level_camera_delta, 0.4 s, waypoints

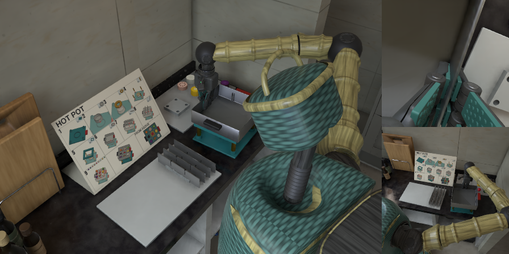R 54 993 1253, 0 100 -1, -83 0 56, 3. Base. Camera 1121, 0 67 74, 100 1 0

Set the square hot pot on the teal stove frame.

R498505499499500496497 B500500500
